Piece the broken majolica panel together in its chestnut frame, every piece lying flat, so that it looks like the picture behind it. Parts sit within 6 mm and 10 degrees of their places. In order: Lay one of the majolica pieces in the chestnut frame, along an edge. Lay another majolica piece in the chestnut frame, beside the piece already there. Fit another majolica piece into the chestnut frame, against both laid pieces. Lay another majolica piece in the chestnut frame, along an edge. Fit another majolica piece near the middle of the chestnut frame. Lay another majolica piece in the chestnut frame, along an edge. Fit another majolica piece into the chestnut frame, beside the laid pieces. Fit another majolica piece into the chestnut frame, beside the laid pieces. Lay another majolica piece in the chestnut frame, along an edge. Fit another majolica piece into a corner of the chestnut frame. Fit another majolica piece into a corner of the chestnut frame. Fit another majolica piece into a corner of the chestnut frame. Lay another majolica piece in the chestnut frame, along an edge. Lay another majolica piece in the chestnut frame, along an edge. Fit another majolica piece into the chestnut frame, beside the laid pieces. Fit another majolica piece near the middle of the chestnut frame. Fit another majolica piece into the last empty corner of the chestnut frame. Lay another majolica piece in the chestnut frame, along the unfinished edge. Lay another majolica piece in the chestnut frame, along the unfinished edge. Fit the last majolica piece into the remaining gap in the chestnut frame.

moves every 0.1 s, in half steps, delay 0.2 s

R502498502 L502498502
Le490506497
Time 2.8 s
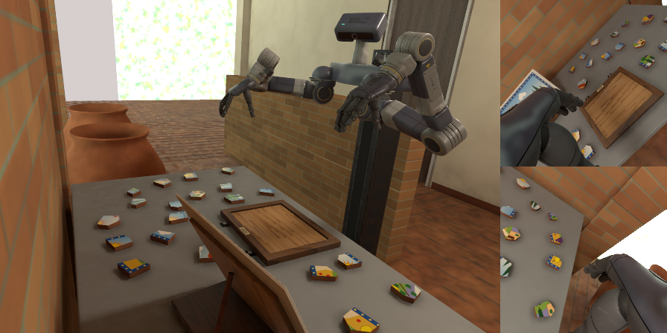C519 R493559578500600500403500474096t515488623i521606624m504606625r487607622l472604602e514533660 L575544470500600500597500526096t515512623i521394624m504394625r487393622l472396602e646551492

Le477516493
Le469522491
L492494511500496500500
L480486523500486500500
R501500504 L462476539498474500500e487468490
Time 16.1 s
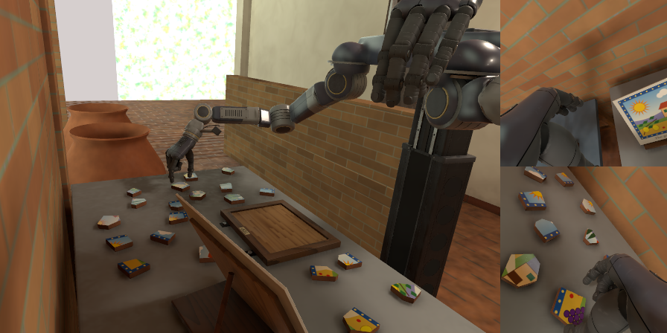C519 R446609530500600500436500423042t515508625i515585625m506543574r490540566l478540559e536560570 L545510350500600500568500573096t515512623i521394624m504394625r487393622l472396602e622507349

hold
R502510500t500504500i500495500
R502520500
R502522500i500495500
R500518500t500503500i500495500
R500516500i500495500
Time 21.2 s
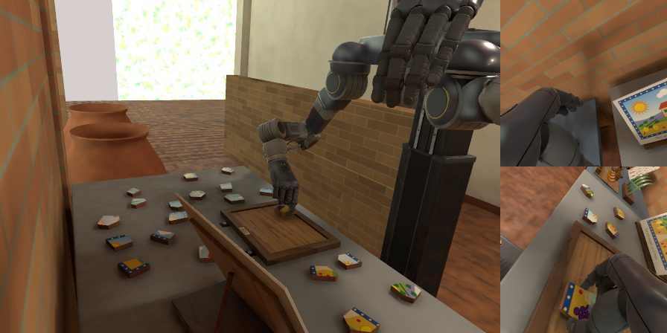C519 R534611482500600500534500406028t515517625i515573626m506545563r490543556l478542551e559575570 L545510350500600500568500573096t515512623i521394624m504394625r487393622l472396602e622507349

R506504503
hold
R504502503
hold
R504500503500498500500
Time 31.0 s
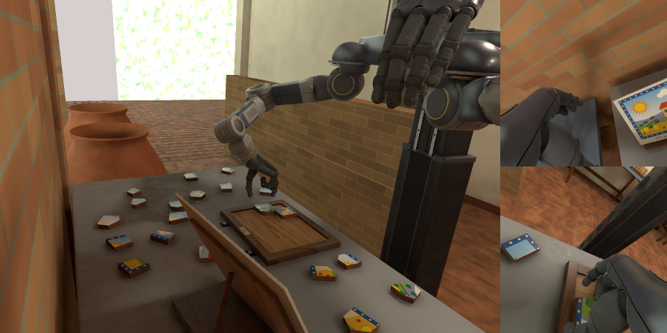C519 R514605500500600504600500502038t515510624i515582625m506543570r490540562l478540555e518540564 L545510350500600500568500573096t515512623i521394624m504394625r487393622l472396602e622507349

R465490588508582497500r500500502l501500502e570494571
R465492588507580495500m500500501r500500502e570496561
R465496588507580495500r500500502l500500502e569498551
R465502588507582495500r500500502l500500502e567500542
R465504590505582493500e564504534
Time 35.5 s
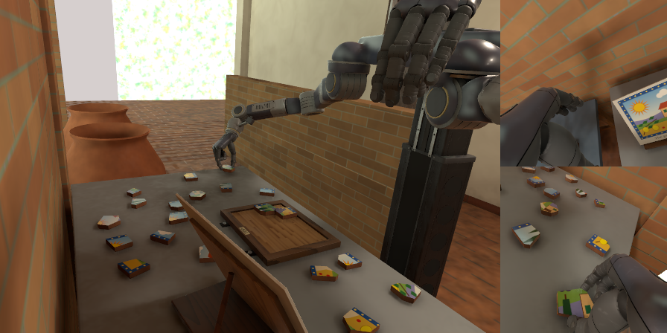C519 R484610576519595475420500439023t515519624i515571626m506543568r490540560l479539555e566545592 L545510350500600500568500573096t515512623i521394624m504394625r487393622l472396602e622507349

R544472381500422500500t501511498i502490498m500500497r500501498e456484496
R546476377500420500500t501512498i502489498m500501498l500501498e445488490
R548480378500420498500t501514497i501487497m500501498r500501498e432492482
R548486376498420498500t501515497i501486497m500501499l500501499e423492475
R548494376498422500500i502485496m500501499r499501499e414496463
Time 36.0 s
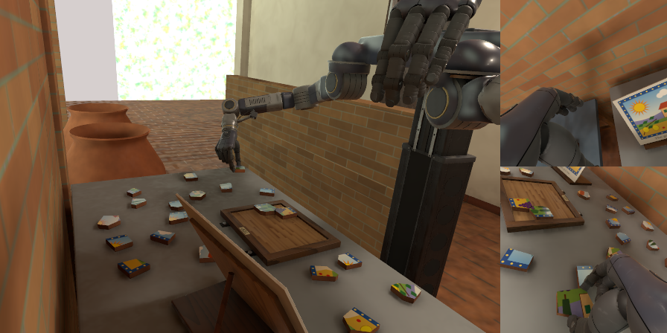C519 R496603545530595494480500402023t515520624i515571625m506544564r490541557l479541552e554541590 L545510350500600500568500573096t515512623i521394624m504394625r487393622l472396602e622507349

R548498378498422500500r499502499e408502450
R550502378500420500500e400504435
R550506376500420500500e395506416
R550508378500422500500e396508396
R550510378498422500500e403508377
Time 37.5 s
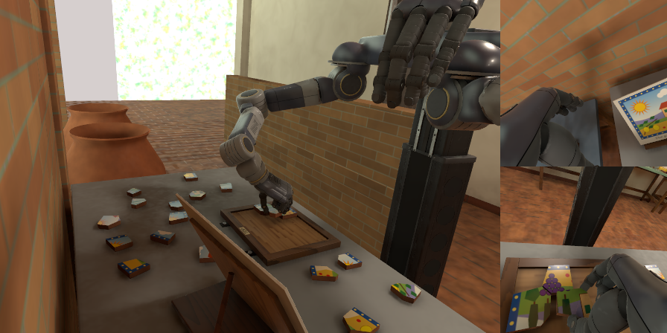C519 R525608470502595531600500495023t515520624i516570625m506545563r490543556l478541551e506543526 L545510350500600500568500573096t515512623i521394624m504394625r487393622l472396602e622507349

hold
R500498502
hold
R499500504
hold
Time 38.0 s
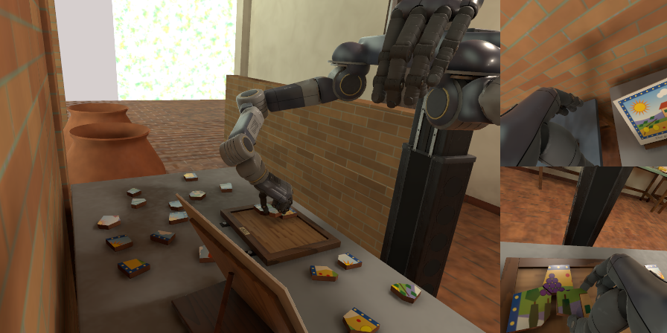C519 R525608470502595531600500495023t515520624i516570625m506545563r490543556l478541551e506543526 L545510350500600500568500573096t515512623i521394624m504394625r487393622l472396602e622507349

hold
R502498502
R502504502
R503512505500502500500
R505518507
R503520507500502502500
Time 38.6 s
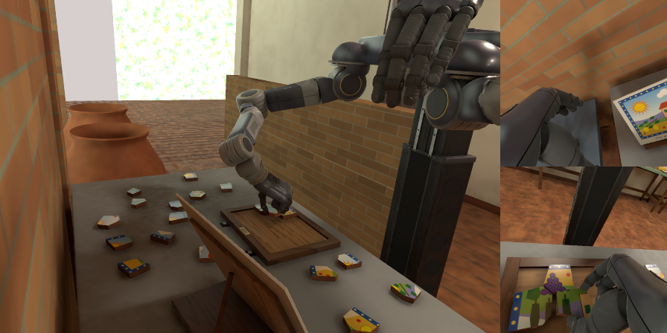C519 R525609471502595531600500495023t515520624i516570625m506545563r490543556l478541551e506544526 L545510350500600500568500573096t515512623i521394624m504394625r487393622l472396602e622507349

R503516507
R503508507t502515497i501486497
R503504508
R503502508
R503500507
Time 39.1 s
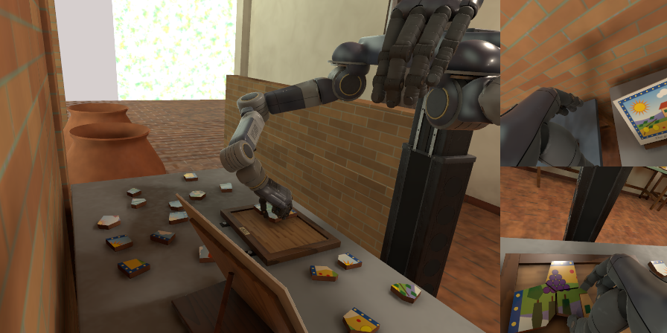C519 R525613472502595531600500493023t516520624i515570625m506545563r490543556l478541551e507546527 L545510350500600500568500573096t515512623i521394624m504394625r487393622l472396602e622507349

hold
hold
hold
R502500502502500500500t501511498i502489498
Rt500504500i500496500
R502498502t500499500i500501500
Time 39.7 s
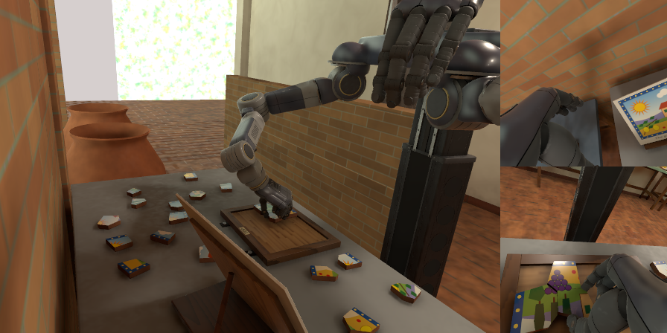C519 R526613473502595531600500493023t516520624i515571625m506545563r490543556l478541551e507546527 L545510350500600500568500573096t515512623i521394624m504394625r487393622l472396602e622507349

R500494502498500500500t500498500i500502500
R500488502t500497500i500503500
R502480500t500496500i500504500
R508472489498498500500t500489500i500512500m500499505r500498504l500500503e494484489
R515466470494494499500t500489500i501513500m500499506r500499503l500499503e493482477
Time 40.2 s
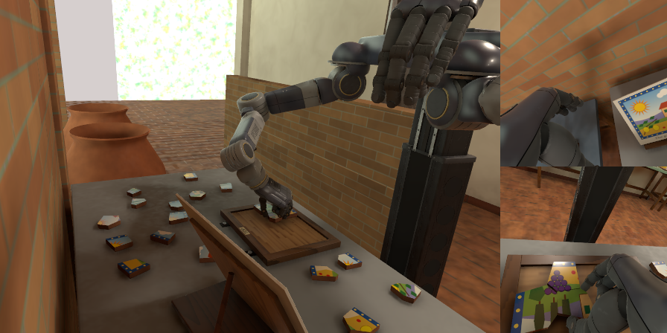C519 R526611473502595531600500493027t516517624i514574626m506545563r490543556l478541551e506545528 L545510350500600500568500573096t515512623i521394624m504394625r487393622l472396602e622507349

R526468435490490501500m500500506r500498507l501497504e496490447
R538476403486484500500m500500506r500500504l501498505e500496415
R545484385482480499500i500502500m500500505r500500504l500500503e509500400
R546492381482480499500m500499504r500500502l500501503e518498393
R545502383482482499500r500500502l500500502e528500391
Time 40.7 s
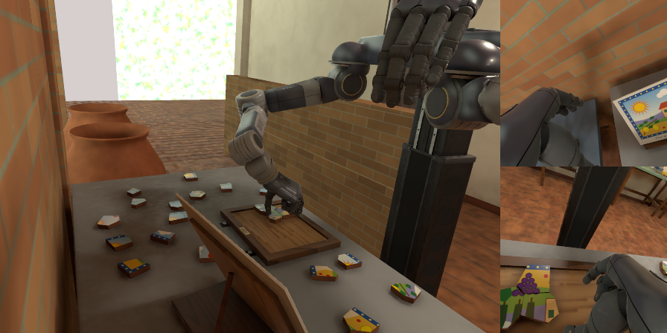C519 R532604455500597522600500503045t516506624i515587626m506544571r490541562l479539557e506542511 L545510350500600500568500573096t515512623i521394624m504394625r487393622l472396602e622507349

R545510385480480499500m500500501e540504393
R542516389480480497500r500500502e550502396
R539518397482484497500r500499501e555500403
R530516421486488498500e549500426
R517510450490492499500r500499501
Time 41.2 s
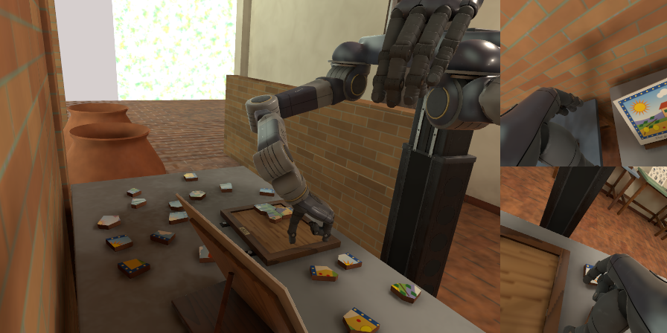C519 R543606425499600508598499520045t516506624i515588626m506544574r490541565l478539559e515542487 L545510350500600500568500573096t515512623i521394624m504394625r487393622l472396602e622507349

R507506479494496499500
R503502496
hold
hold
R500508502t500504500i500497500
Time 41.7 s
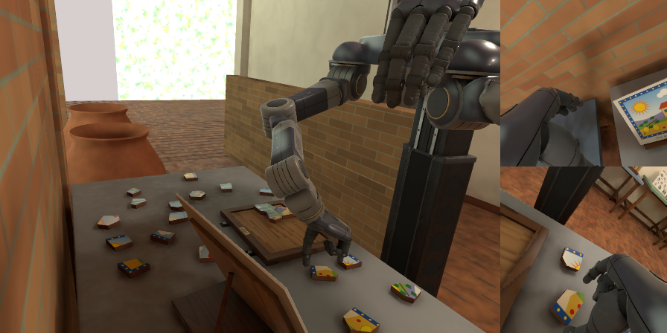C519 R548608412500600501596499527045t516506624i515588626m506544574r490540566l478539559e523542475 L545510350500600500568500573096t515512623i521394624m504394625r487393622l472396602e622507349

R500518502t500505500
R501522504i500496500
R501520504t500504500i500496500
R501518504498500502500t500504500i500496500
R502514502i500496500
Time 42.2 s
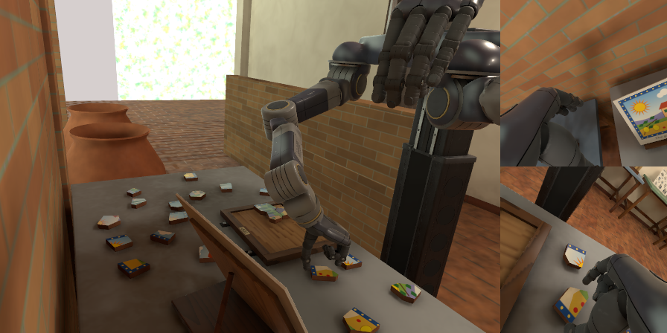C519 R547612412500600501596499527040t516510624i515585626m506544574r490540566l478539559e524544475 L545510350500600500568500573096t515512623i521394624m504394625r487393622l472396602e622507349

R502510502t500503500i500496500
R502508502t500503500i500495500
Rt500504500i500495500
Ri500500499
Rt500504499i500495499r500500499
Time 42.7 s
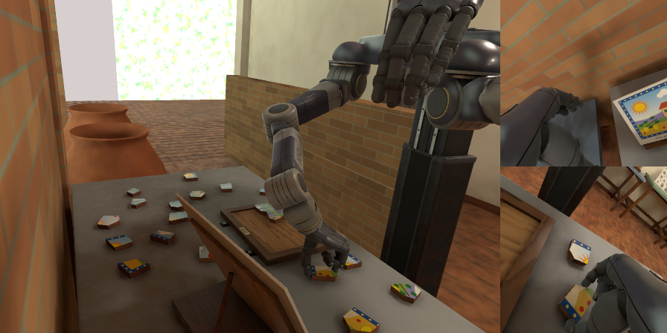C519 R547616412500600500596500527032t515514624i515579626m506544574r490540566l478539559e525546475 L545510350500600500568500573096t515512623i521394624m504394625r487393622l472396602e622507349

Rt500509499i501490499m500500497r500500497l501500498
Rt500513498i501484498
R502494502i501486498m500500497r500500497l501501497
R502474502t501516498i501485498m500500497r500500497
R501452506500504500500m500500497l501501498
R498452528500530500500m500500497r500500497l500500498e449484555
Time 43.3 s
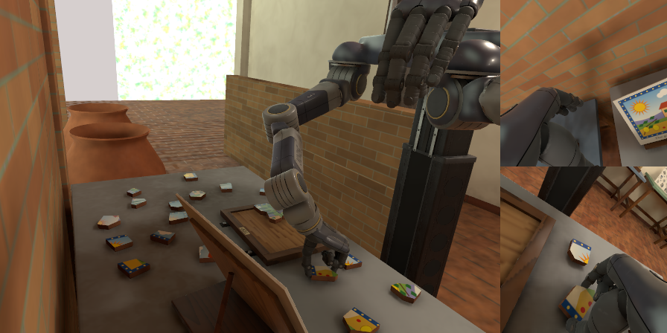C519 R547614412500600500596500527030t515516624i515576625m506544570r490540563l479540556e524545475 L545510350500600500568500573096t515512623i521394624m504394625r487393622l472396602e622507349

R493462549500560500500m500500497l500500498
R490474565500576500500i502485497m500500497r500501497l500500498
R492482570500582498500
R494486568500584498500m500500497r500501497l500501498e469512641
R496488566500584500500e482502637
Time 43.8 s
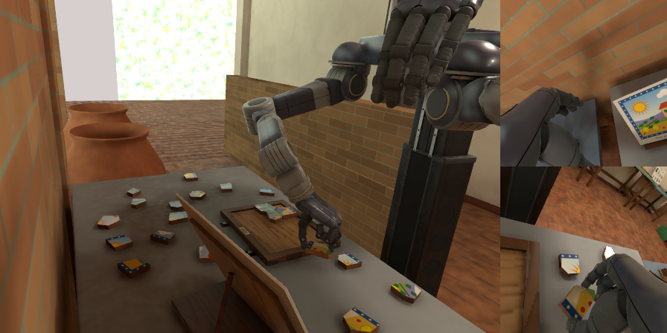C519 R545605425499600500596501473029t515516624i515576625m506544566r490540559l479540553e509546504 L545510350500600500568500573096t515512623i521394624m504394625r487393622l472396602e622507349

R496492566500584500500e493494630
R496496568500584498500m500501499r500501499l500501499e504492624
R494500568500584498500
R494502568500582498500
R496504568500582500500r500502499e550538598
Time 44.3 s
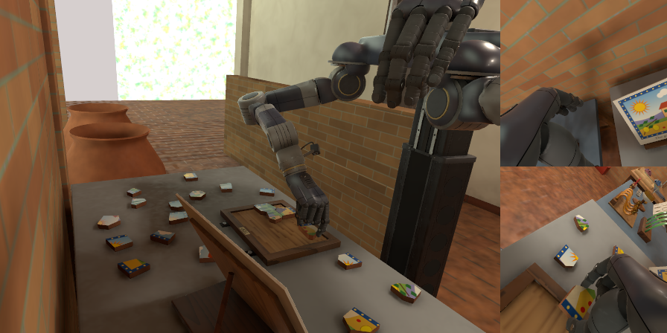C519 R543603443499600500547501412030t515516624i516576625m506545563r490541557l478542551e508545539 L545510350500600500568500573096t515512623i521394624m504394625r487393622l472396602e622507349

R494506568500584500500e574566590
R492508566500586500500e588578577
R492510566502584500500e596576561
R491512561502580500500e595566542
R492512557502574502500e581552528
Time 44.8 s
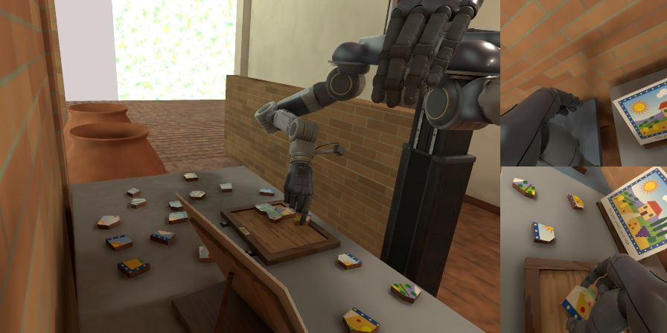C519 R542605459501600499478499402030t515516624i516576625m506545563r490543556l478542551e524557559 L545510350500600500568500573096t515512623i521394624m504394625r487393622l472396602e622507349

R493510547502558502500
R495508536504542501500
R497506520504524501500
R501504508502508500500
hold
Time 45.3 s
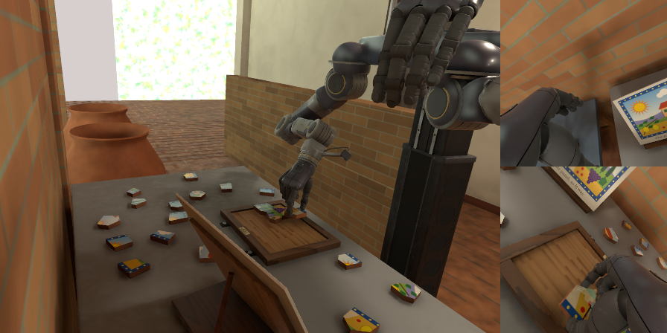C519 R540607471500600499430499428030t515516624i516576625m506545563r490543556l478542551e543569567 L545510350500600500568500573096t515512623i521394624m504394625r487393622l472396602e622507349

hold
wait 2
R502500502
R502502502
hold
hold
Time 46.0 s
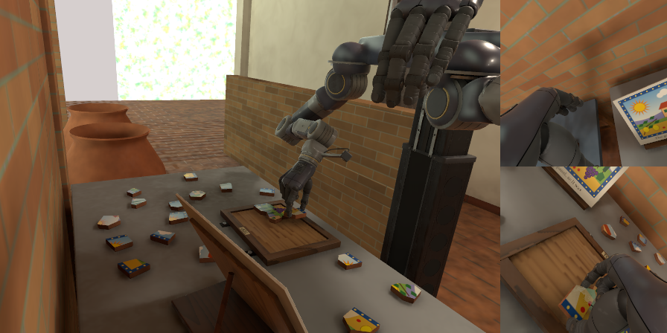C519 R540607471500600500429500429030t515516624i516576625m506545563r490543556l478542551e544570567 L545510350500600500568500573096t515512623i521394624m504394625r487393622l472396602e622507349

hold
R499508504502502498500
R499516504505502497500
R500518502505500495500t503515498
R500516502
R499510506502500498500
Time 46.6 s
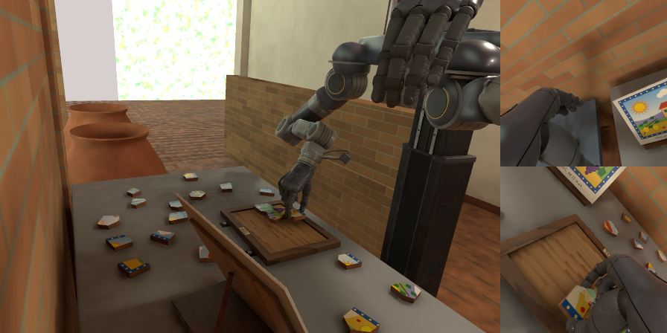C519 R539610472501600502429502430030t515516624i516576625m506545563r490543556l478542551e544570567 L545510350500600500568500573096t515512623i521394624m504394625r487393622l472396602e622507349

R500506512
R502504512t500516498i501486498
R503502510
R503500507
hold
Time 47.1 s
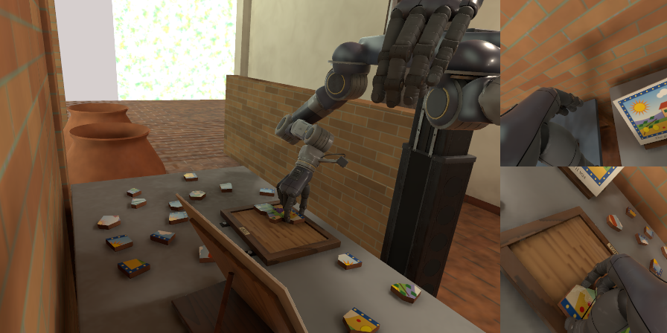C519 R539613473503600504429505430030t517516624i516577625m506545563r490543556l478542551e544569568 L545510350500600500568500573096t515512623i521394624m504394625r487393622l472396602e622507349

Rt500513497i501484497
hold
Rt500510498i501488498
R501500504498500498500t500504500i500496500
Rt500499500i500501500
R502498502t500498500i500502500
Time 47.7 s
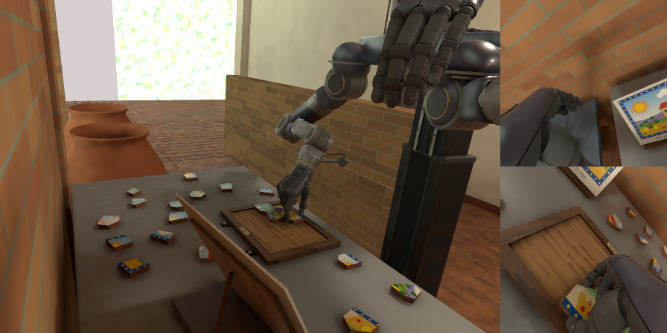C519 R539613474503600503429505430029t516517624i515578625m506545563r490543556l478542551e544569569 L545510350500600500568500573096t515512623i521394624m504394625r487393622l472396602e622507349

R502496502502500502500t501497500i501503500
R502488502t501496500i501504500
R500480502500502500500t500493500i500506500m500499505r500498504l501498502
R489474506500506500500t499494500i499504500m500500506l500499502
R473470516500512500500m500500506r500498507l501498506
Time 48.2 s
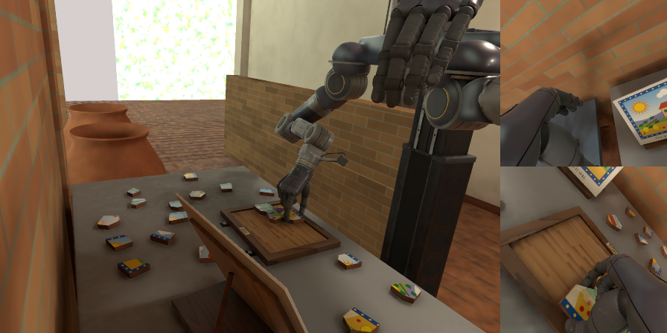C519 R539611474503600504429505430036t517513624i516583626m506545563r490543556l478542551e544569568 L545510350500600500568500573096t515512623i521394624m504394625r487393622l472396602e622507349

R443472532498524502500m500500506r500500504l500499503
R414480548498536502500m500499505r500500502
R399484556500542502500m500499504r500500502l500499503
R393486557500542502500
R393492557500544502500l501500503
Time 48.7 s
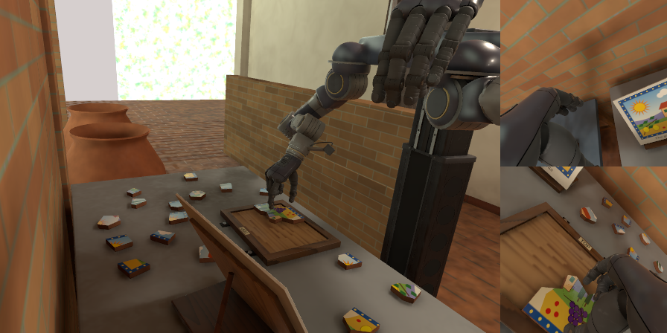C519 R524604482503600502415504447042t516508624i515586626m506544573r490541562l478539556e548567573 L545510350500600500568500573096t515512623i521394624m504394625r487393622l472396602e622507349

R393498557500544502500r500500502
R395504557499544504500
R395508557499544504500
R395512555499544504500r500499501e476504482
R395516555501544504500e467500479
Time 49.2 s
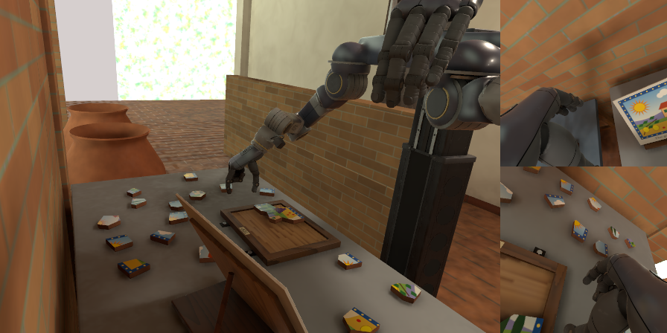C519 R497603496503600500402503482042t516508624i515586626m506543574r490541565l479539559e550568573 L545510350500600500568500573096t515512623i521394624m504394625r487393622l472396602e622507349

R399516552501542504500e465500477
R410516548502538502500e465498477
R434512537502528502500e470496482
R456508524501518504500e480496487
R478504511499510504500
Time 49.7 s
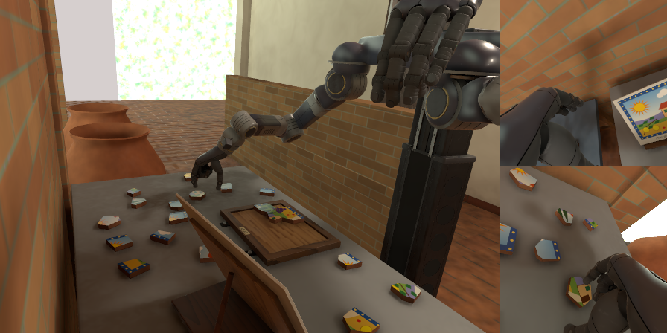C519 R467608511501600500403501524042t516508624i515586626m506543574r491540566l479539559e540568566 L545510350500600500568500573096t515512623i521394624m504394625r487393622l472396602e622507349

R495500503
hold
hold
hold
hold
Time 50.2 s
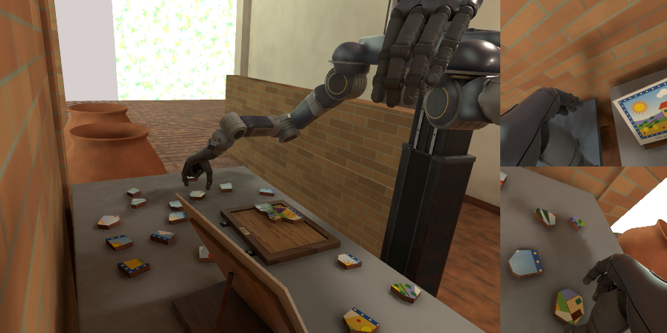C519 R463609513500600499405500531042t516508624i515586626m506543574r491540566l479539559e539568566 L545510350500600500568500573096t515512623i521394624m504394625r487393622l472396602e622507349

hold
R502498500
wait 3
R500510500t499505500i500496500
R502520500
R502522500i500496500
R502518502t500504500i500495500
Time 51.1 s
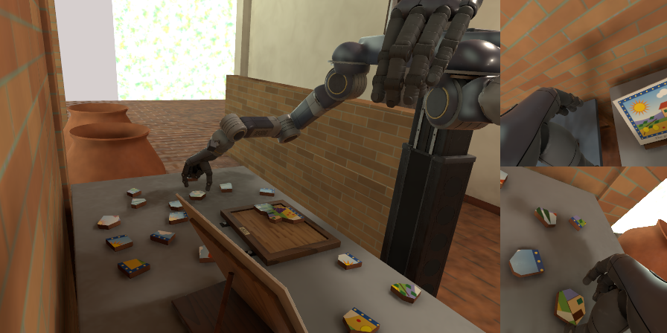C519 R463611513500600500405500530037t515511624i515583626m506543574r491540566l479539559e540569565 L545510350500600500568500573096t515512623i521394624m504394625r487393622l472396602e622507349

R502516502i500495500
R502516500502500500500t500503500i500495500
R502512500t500504500i500495500
R502508500i500494500
Rt500504500i500494500
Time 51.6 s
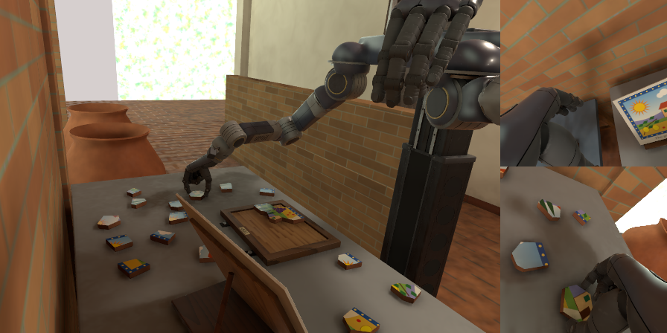C519 R463615513500600500405500530029t515516624i515576626m506543574r491540566l479539559e541570564 L545510350500600500568500573096t515512623i521394624m504394625r487393622l472396602e622507349

Rt500501500i500497500
Rt501507499i501492498m500500499r500500498l500500499
Rt501513498i502487497m500500497r500500497l500500497
Rt501515498i502486497
R502496500t501515497i502485497m500500497r500500497
R504478499500498500500m500500497r500500497l501501498
R513458492500492500500m500500497l501501498e492484511
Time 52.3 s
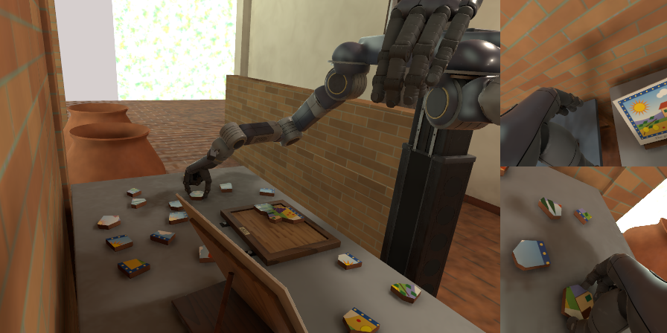C519 R463616513500600500405500530026t515518624i515573625m507544571r491540563l479539557e541571564 L545510350500600500568500573096t515512623i521394624m504394625r487393622l472396602e622507349

R543454468498474500500t501515498m500500497r500500497l501501498e503486519
R575460442500454500500m500500497r499500497l500500498e517492523
R593466429500444500500e519492521
R598470425500442500500m500500497r500501497l500500498e512490518
R598480423500440500500e504490515
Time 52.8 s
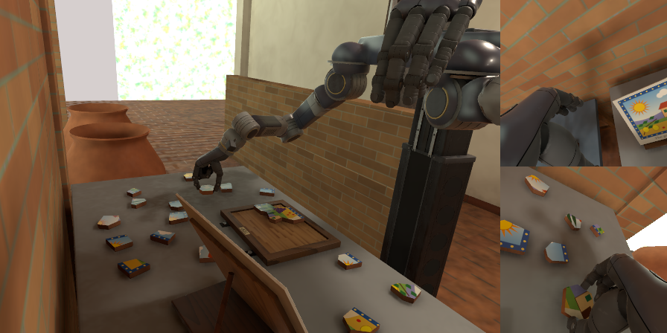C519 R474606504500600500400500506026t515518624i516573625m507544567r490540559l479540554e542568568 L545510350500600500568500573096t515512623i521394624m504394625r487393622l472396602e622507349

R598490421500438498500e497490510
R598496421498438498500m500501498r499501499l500501499e492490503
R598502421498440498500e482490495
R600510422500440498500e473494488
R600514424500440500500r500502499l500501499e467496477
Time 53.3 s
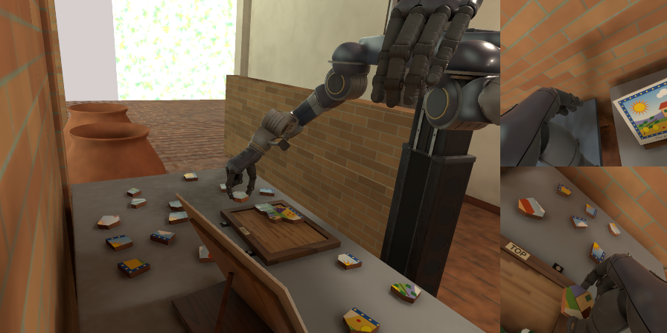C519 R504603480500600500416500446026t515518624i516573625m507544563r490541557l479541552e542565571 L545510350500600500568500573096t515512623i521394624m504394625r487393622l472396602e622507349

R594514427498442500500
R584516434498448498500
R564514451498460498500
R543510468498474500500
R522504485500488500500
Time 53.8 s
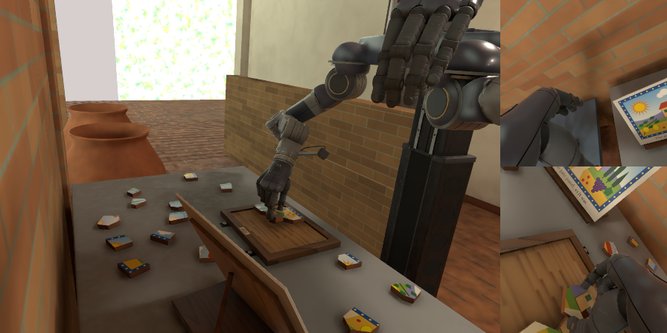C519 R526607462500600500450500413026t515518624i516573625m507545563r490543556l478542551e534565564 L545510350500600500568500573096t515512623i521394624m504394625r487393622l472396602e622507349

R508500497500496500500
R500498502
hold
R500500502
R500508502498502500500
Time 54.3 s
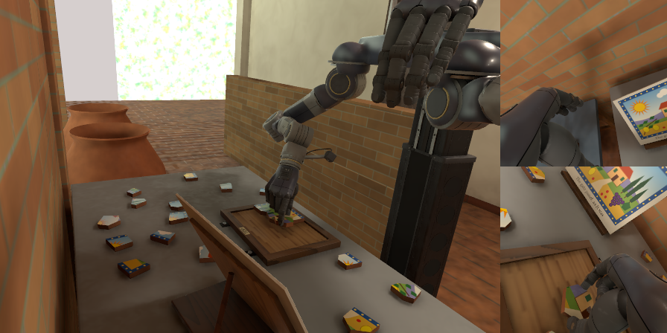C519 R530608459500600500458500409026t515518624i516573625m507545563r490543556l478542551e532565561 L545510350500600500568500573096t515512623i521394624m504394625r487393622l472396602e622507349

R500514502500504500500
R499518504
R500518502
R500514502
R502510502
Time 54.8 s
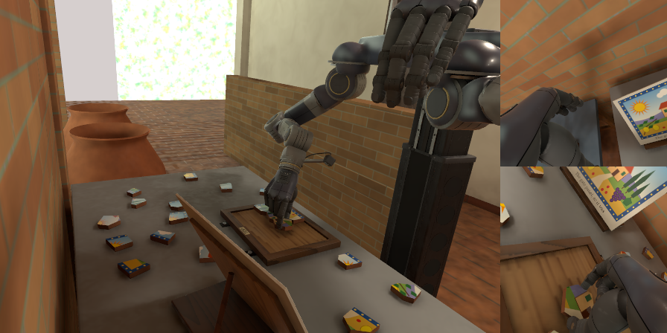C519 R529611459500600500456500410026t515518624i516573625m507545563r490543556l478542551e533567561 L545510350500600500568500573096t515512623i521394624m504394625r487393622l472396602e622507349

R502506502
hold
Rt502515497i501486497
hold
Rt502511498i501489498
R500500502498502498500t500504500i500496500
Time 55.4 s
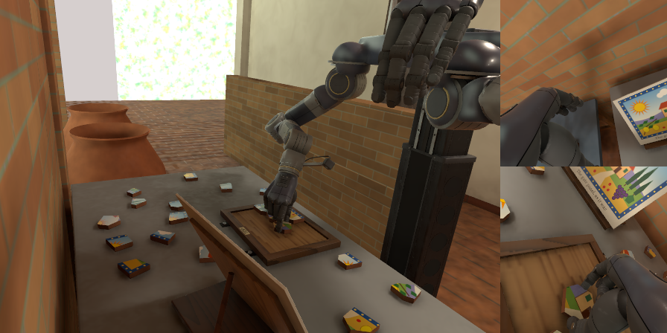C519 R529613459500600500456500410026t515518624i515573625m507545563r490543556l478542551e534567561 L545510350500600500568500573096t515512623i521394624m504394625r487393622l472396602e622507349

Rt500499500i501501500
R502500502502500500500t500498500i501502500
R502498500506500499500t500497500i501503500
R500496498513500496500
R501494496520500491500i500502500
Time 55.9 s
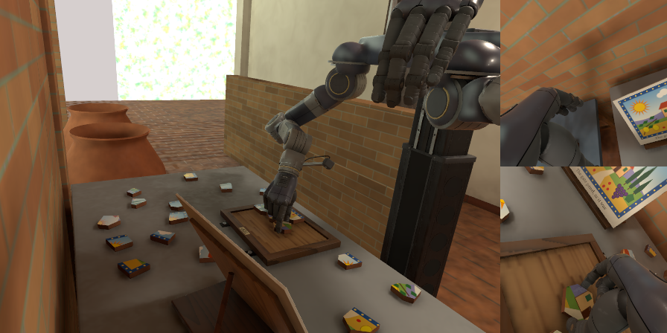C519 R529613459501600501456501410029t515516624i516576625m507545563r490543556l478542551e534567561 L545510350500600500568500573096t515512623i521394624m504394625r487393622l472396602e622507349

R501492496524500487500i499502500m500499505r500499502l500499501
R501490496524500489500m500499506r500498506l501498505
R505492505515500494500t500501500m500501507r500499505l500498504
R508496513m500500506r500499503l501498506
R511498520m500500505r500498504
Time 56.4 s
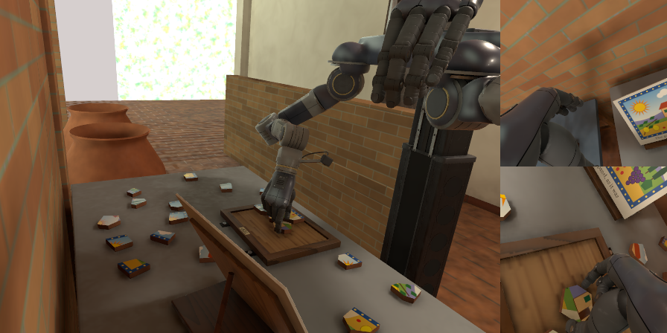C519 R529611459509598520457522413032t515514624i515578625m507544568r490541559l478540553e525566550 L545510350500600500568500573096t515512623i521394624m504394625r487393622l472396602e622507349

R511500522l501499504
R509500520r500499503l500500502e504492517
R508500513
R503500508r500501501
hold
